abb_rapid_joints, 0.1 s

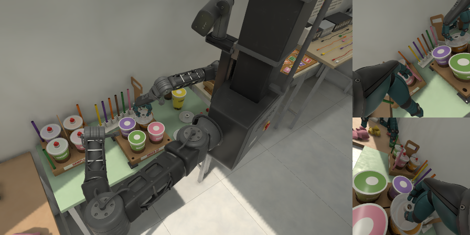R joints 56 23 -76 105 37 -67 40, 484 62 168, 0 0 -100, 77 64 0, 30, tips 15 25 124, 24 69 126, 6 70 125, -10 41 66. L joints 87 93 -101 125 70 -42 19, 450 364 222, 0 0 -100, -94 34 0, 89, tips 14 5 124, 24 -98 126, 6 -99 125, -10 -40 66. Torso joints 449. Base. Camera -206 662 1151, 41 -53 -74, -75 -66 6
T_ROB_R: MoveAbsJ [56.2,23.4,-75.9,105.0,37.3,-67.4,39.6], vmax, fine, tool0;
T_ROB_R: g_MoveTo 29.8;
T_ROB_R: Set_thumb [15.0,24.7,124.0];
T_ROB_R: Set_index [24.0,69.0,125.8];
T_ROB_R: Set_middle [6.3,69.9,125.3];
T_ROB_R: Set_ring [-9.9,40.6,66.1];
T_ROB_L: MoveAbsJ [86.8,92.9,-101.5,125.0,69.7,-42.4,19.4], vmax, fine, tool0;
T_ROB_L: g_MoveTo 88.8;
T_ROB_L: Set_thumb [14.5,5.2,124.3];
T_ROB_L: Set_index [23.9,-98.4,125.7];
T_ROB_L: Set_middle [6.1,-98.9,125.3];
T_ROB_L: Set_ring [-9.9,-40.0,65.9];
Set_torso [448.9];
Set_base [0.0,0.0,0.0];

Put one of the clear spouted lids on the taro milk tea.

T_ROB_R: MoveAbsJ [55.8,23.5,-76.2,104.8,36.8,-66.9,39.6], vmax, fine, tool0;
T_ROB_R: g_MoveTo 6.4;
T_ROB_R: Set_thumb [15.0,33.7,124.0];
T_ROB_R: Set_index [24.0,63.0,124.8];
T_ROB_R: Set_middle [6.3,58.9,125.3];
T_ROB_R: Set_ring [-9.9,40.1,66.9];
T_ROB_L: Set_thumb [14.6,5.5,124.2];
T_ROB_L: Set_middle [6.1,-98.9,125.2];
T_ROB_L: Set_ring [-9.9,-40.5,65.4];
Set_base [0.0,-0.1,0.0];
